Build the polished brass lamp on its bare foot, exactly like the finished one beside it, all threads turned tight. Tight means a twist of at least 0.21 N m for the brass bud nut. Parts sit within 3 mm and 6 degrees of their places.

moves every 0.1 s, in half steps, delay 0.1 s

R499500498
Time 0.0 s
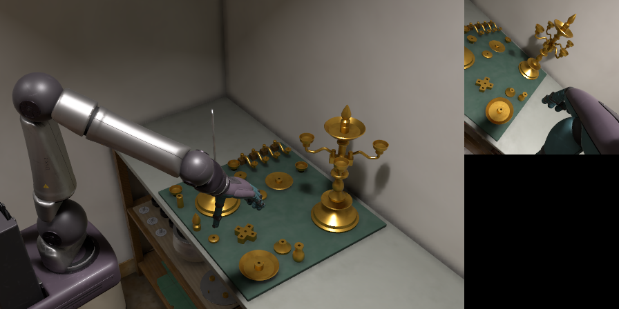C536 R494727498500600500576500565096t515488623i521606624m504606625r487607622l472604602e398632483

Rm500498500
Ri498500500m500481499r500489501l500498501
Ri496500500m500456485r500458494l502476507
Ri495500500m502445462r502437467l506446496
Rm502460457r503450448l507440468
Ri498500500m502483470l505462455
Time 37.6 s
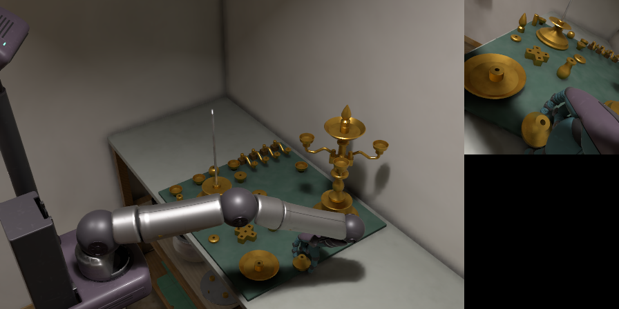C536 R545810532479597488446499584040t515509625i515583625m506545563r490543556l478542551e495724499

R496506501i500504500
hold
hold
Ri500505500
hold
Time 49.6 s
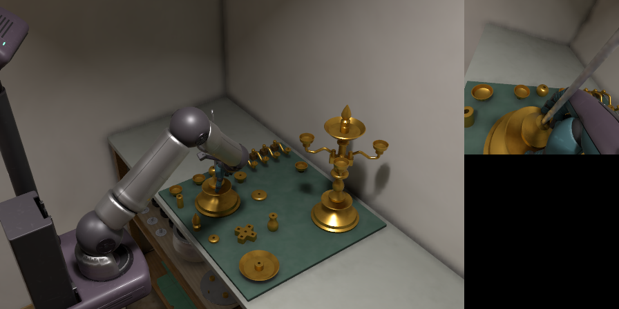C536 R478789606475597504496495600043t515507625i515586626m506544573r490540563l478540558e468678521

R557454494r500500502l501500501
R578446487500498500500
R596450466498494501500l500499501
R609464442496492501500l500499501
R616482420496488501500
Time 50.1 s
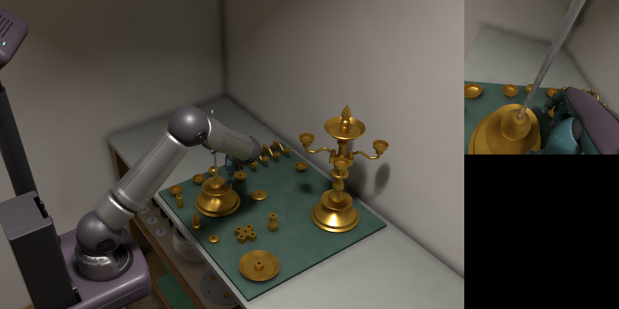C536 R489781605475597503495495600043t515507625i515586626m506544574r490540566l479539559e468677520

R621494404496486501500
R623500397496484501500
R622502395494484502500e551552476
R616506397494486502500e550558480
R602512406494488502500e548562485
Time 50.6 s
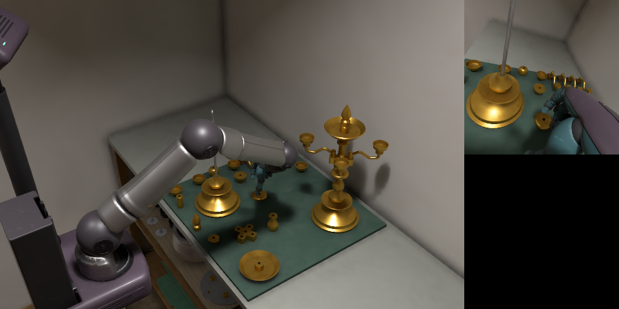C536 R513779588474597499486498599043t515507625i515586626m506544574r490540566l478539560e476684514

R576530422496490501500e542560487
R547546441498492501500
R520558461498494501500
R503556478
R496538489
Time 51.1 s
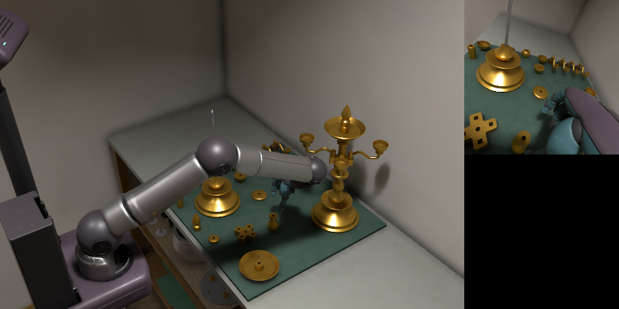C536 R528785573473596494479500598043t515507625i515586626m506544574r490540566l478539560e484694511

R494520496
hold
R497502499
hold
hold
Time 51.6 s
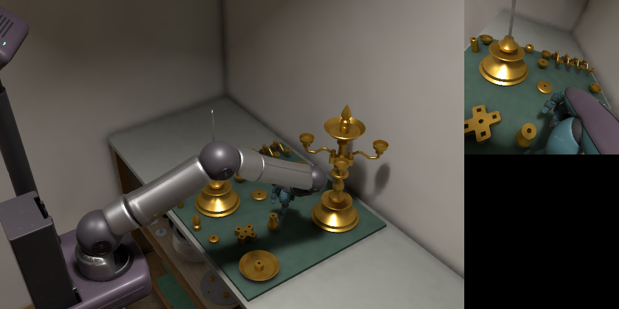C536 R527791572473596494478500598043t515507625i515586626m506544574r490540566l478539560e485696511

hold
hold
R498498501
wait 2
R494514500t500510500i500489500
R490528497
R486540496t500510500i500490500
R486542496t500503499l500500499
R488538496t501512498i502487498m500500498r500500498l501501498
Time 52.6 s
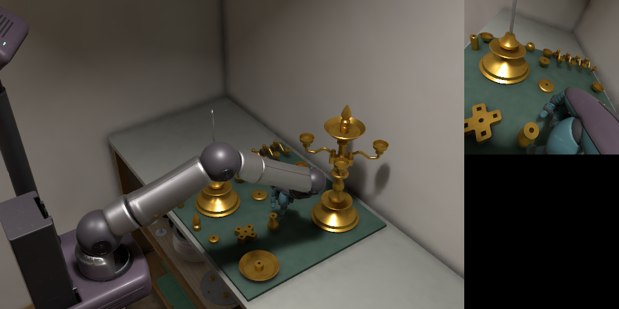C536 R526794572473596494478500598028t515517625i515576626m506544574r490540566l478539560e485698512

R489532498t500501500i500496500m500499500r501500500l501500500
R492520496t501509499i501490498m500500498r500500499l500500499
Rt500496501i499506501m500500501r500500501l500500501
hold
Ri499507501
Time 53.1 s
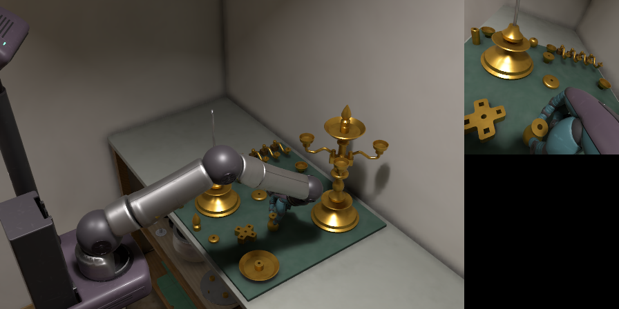C536 R525800572473596494478500598015t516525624i516567625m506543573r490540565l479539559e486700512

hold
hold
Rt500507500i500494500
Rt500506500
Rt500506500i500494500
Rt500505500i500494500
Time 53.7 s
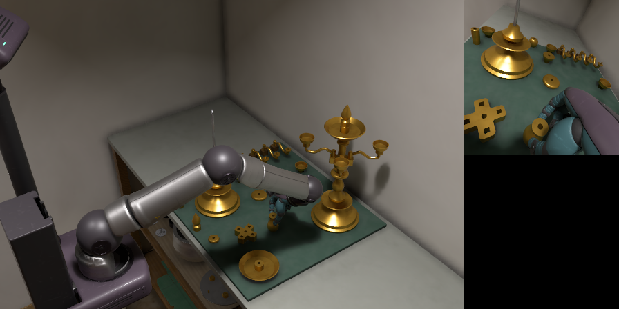C536 R525800572473596494478500598016t515525625i515568626m506544574r490540566l479539560e486700511

Rt500504500i500494500
Rt499505500i500494500
Rt499505500i500493500
Rt500502499i500496499
Rt501508498i502491497m500500499r500500499l500500499
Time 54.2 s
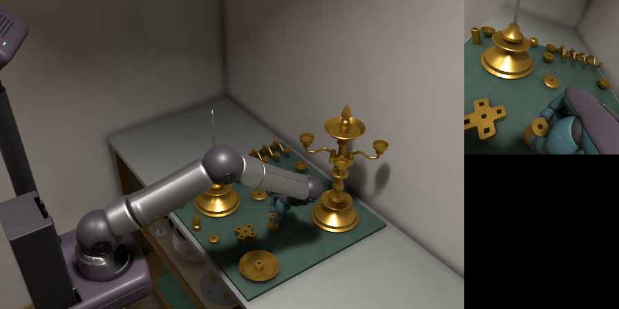C536 R525800572473596494478500598009t515529625i515562627m506544574r490540566l479539560e486700511

Rt502513496i503486495m500500497r500500497l500500497
Rt502515496i503486495l501500497
Rt502516495i502485495m500500497r500500497
Rm500500497r500500497l501501498
Rt502514496m500500497l500500498
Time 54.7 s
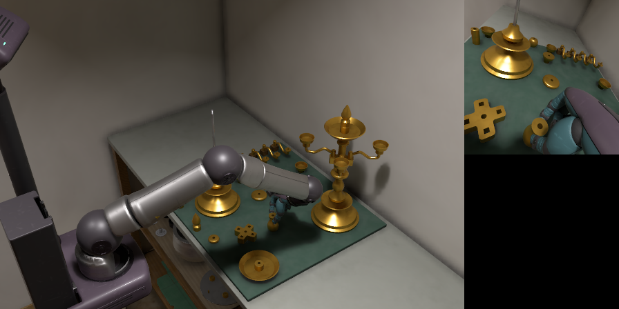C536 R525800572473596494478500598006t515531624i516561626m506544570r490540562l479539556e486700511

Rm500500497r500500497l500500498
Rm500500497l500500498
Rm500500497r500501497l500501498
hold
R499494498m500500497r500501498l500501498
R499488498
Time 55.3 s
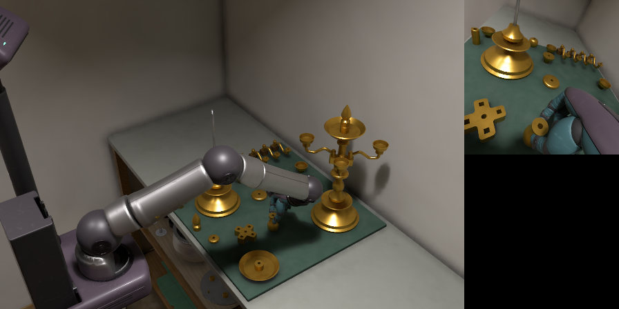C536 R525800572473596494478500598006t515531624i516561626m507544565r490541558l479540553e487700511

R497474499
R496458501t503514496m500501499r499501499l500501499
R489432504
R482410509
R468384518r500502499
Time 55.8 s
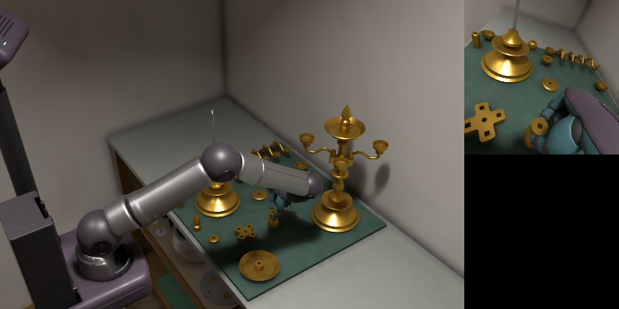C536 R524795572473596494478500598007t515531624i516561626m507545563r490542556l478542551e485697511

R456368524
R445358530
R442354533e431414503
R441352536e429420504
R439352537500502500500e427426503
